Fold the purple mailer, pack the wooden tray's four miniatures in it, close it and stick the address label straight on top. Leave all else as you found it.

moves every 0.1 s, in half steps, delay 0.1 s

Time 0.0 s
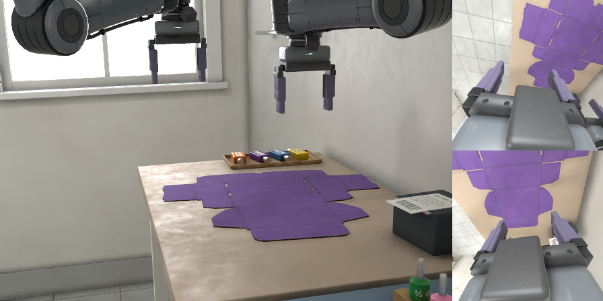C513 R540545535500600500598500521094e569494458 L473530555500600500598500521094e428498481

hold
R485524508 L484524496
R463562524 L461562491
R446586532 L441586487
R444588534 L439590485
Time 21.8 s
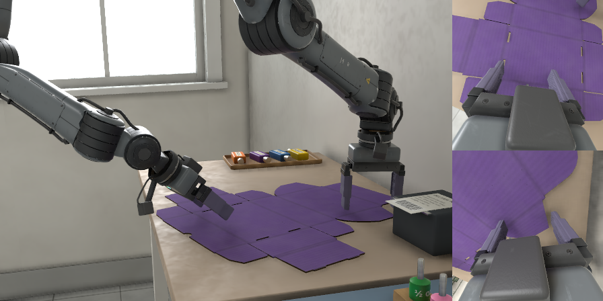C513 R572596524496600503600504504094e519500465 L492593521563568538552500414094e384514518

R498518500 L498534500
R492512499 L496528500
R484510498
R480508498
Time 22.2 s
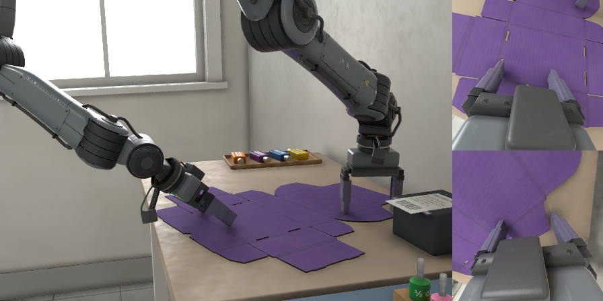C513 R572598524497600502600503503093e519499466 L494595521564567539552500415094e387514516

hold
R486506496 L484526498497502506500
R488504497
R490502497
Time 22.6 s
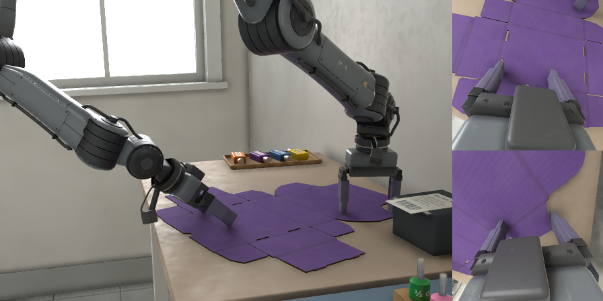C513 R571598524497600503600503503094e518500465 L494595521564566539552500415094e387514516

R490498497
R490492497498500502500
R488486497494500501500
R488482497490500503500
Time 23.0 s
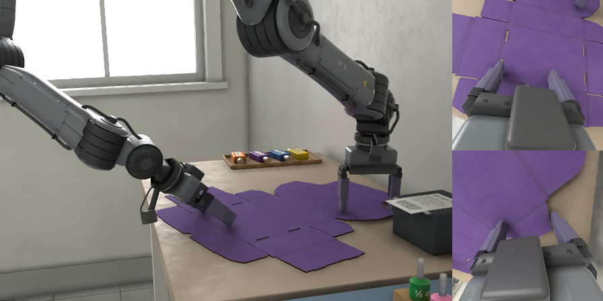C513 R571597524497600502600503503094e518501465 L493595521564566539552500415094e386514516

R486480496486498502500
R485476492480492502500
R483470488475480503500
R484468482479470504500
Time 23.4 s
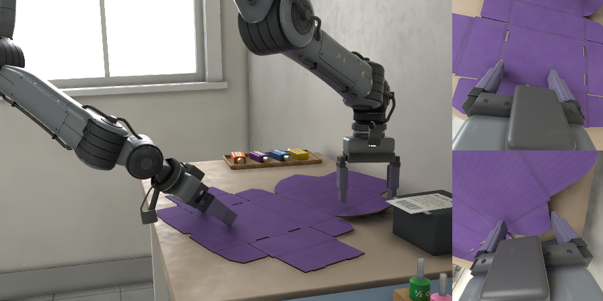C513 R570591523498599489600503508094e518500466 L494595521564566539552500415094e386514516

R486470478490462503500
R488466479504466502500
R490458481515476506500
R492466485513486506500
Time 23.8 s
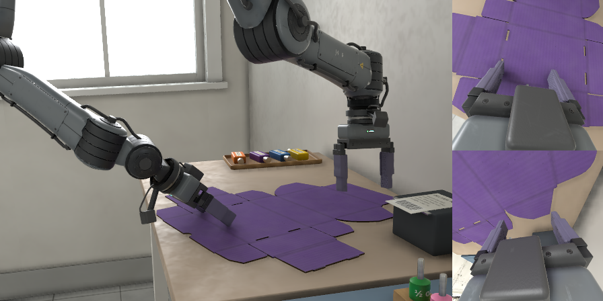C513 R568583520500599485595505532094e517503462 L493595521564566539552500415094e386514516

R495486491
hold
L488526501
hold
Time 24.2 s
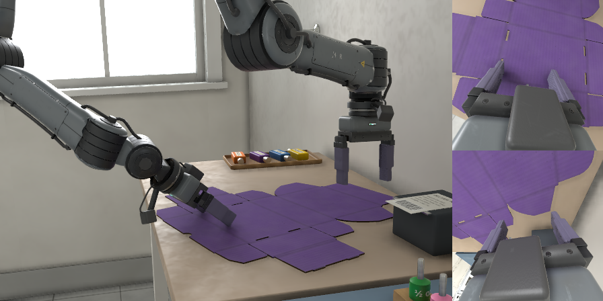C513 R567580518498599490593505536094e513506458 L493595521564566539552500415094e386514516

hold
hold
R496502498
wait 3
R513524510504514502500 L490512501
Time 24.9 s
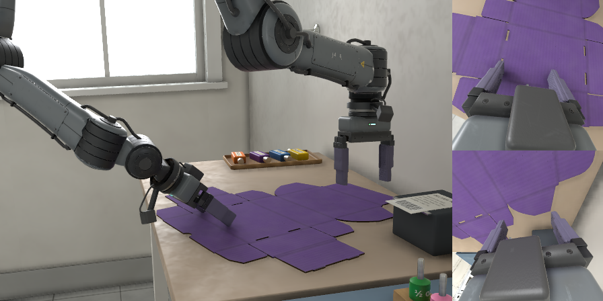C513 R567580518498599490593505536094e513506458 L493595521564566539552500415094e386514517

R528548521506530503500 L492500501
R527554527512542499500 L500496504
R517550528520548498500
R506532515514532498500
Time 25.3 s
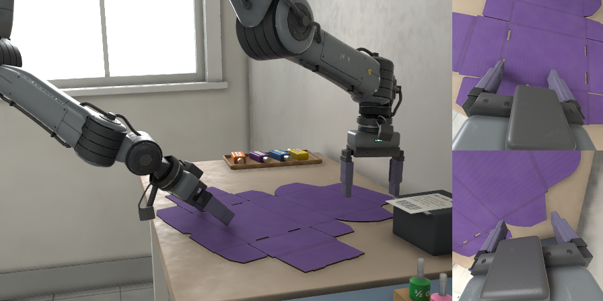C513 R572590523496600497599505512094e518502463 L493595522563568538552500414094e385514517

R502510504
hold
hold
hold
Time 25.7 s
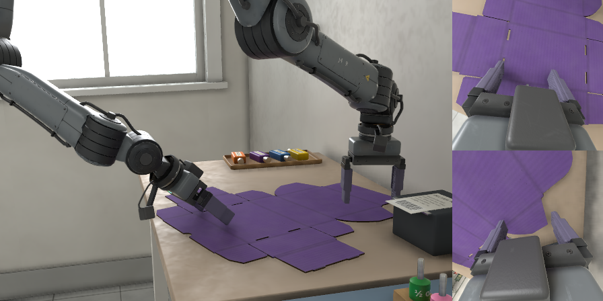C513 R572592524497600502600503503094e517502464 L492595522562568538552500414094e385514517

hold
R500502500
R502502502
hold
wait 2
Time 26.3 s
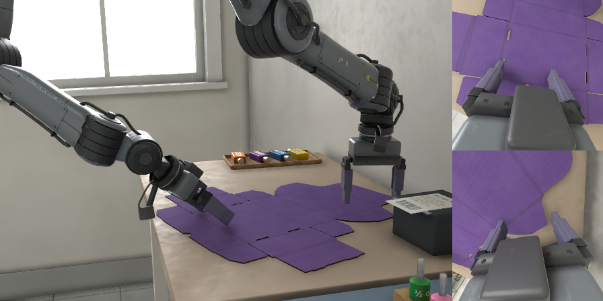C513 R573592524497600502600503503094e518501464 L492595522562568538552500414094e385514517

R496522500 L500498500
R494540499 L500500500
R496534498 L496516500
R496518498 L496528498
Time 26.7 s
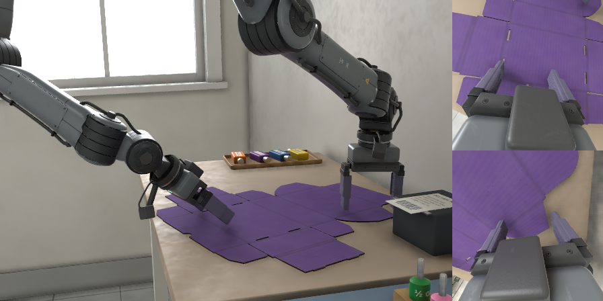C513 R572597524496600502600504503094e519500466 L492595522562568538552500414094e385514517

R492510497 L494526497
R486510496
R484508496
hold
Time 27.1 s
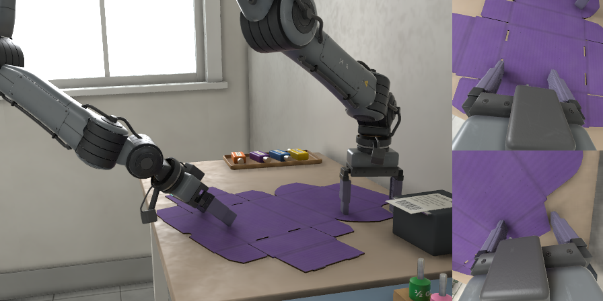C513 R572598524497600502600503503093e519499466 L493595521564566539552500415094e386514516

R488506497
hold
R491502495 L486526498
R491498495
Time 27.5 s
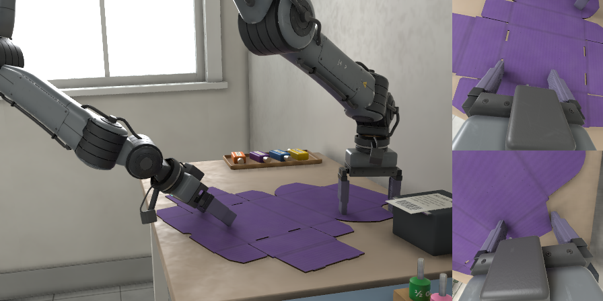C513 R571598524497600502600503503094e518500465 L493595521564566539552500415094e386514516

R491490495498500502500
R491484495494500501500
R491480495488500503500
R489478495482498502500
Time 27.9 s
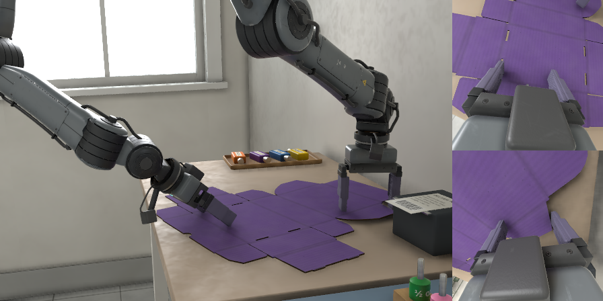C513 R571596524497600500600503504094e517501464 L493595521564566539552500415094e386514516

R487472490478488501500
R486468484475476503500
R486468480484466502500
R488468479496462502500
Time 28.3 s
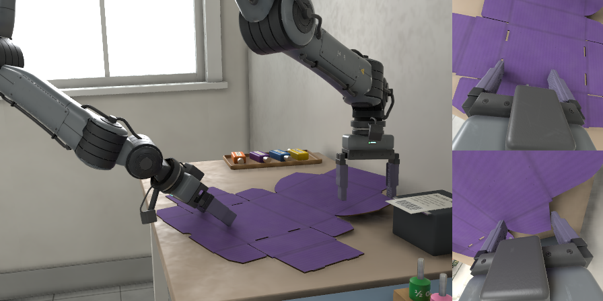C513 R570589522498599485599504512094e519499467 L493595521564566539552500415094e386514516

R486464478507470505500
R490458483515480506500
R493474487512490503500
R495492493504498502500
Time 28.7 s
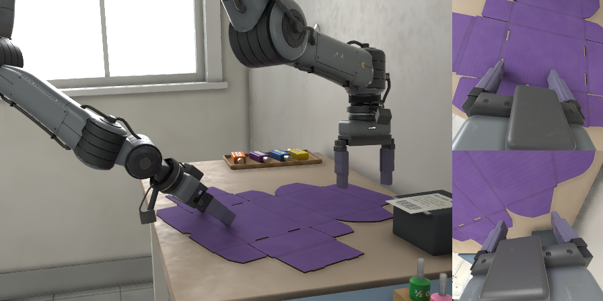C513 R568581519499599488594505535094e514505458 L493595521564566539552500415094e386514516

hold
hold
R498502498
hold
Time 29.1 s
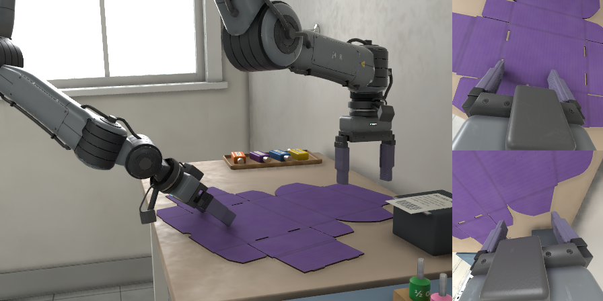C513 R567580518498599490593505536094e512506458 L493595521564566539552500415094e386514516

R505514505500508500500 L490518499
R520536514502522500500 L492504501497502506500
R527552523510536501500 L496498504
R521554529518546500500 L502496504
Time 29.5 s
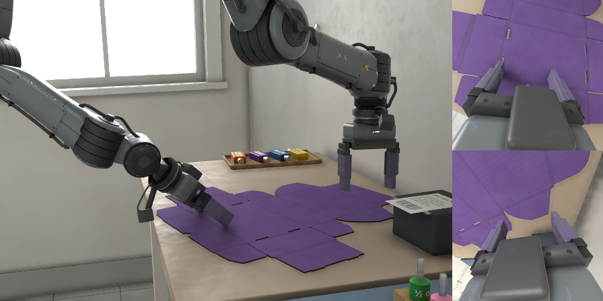C513 R570585520497600492597505525094e516504460 L492595521563568538551500414094e385514517

R512542521518540498500
R503522508510520499500
hold
hold
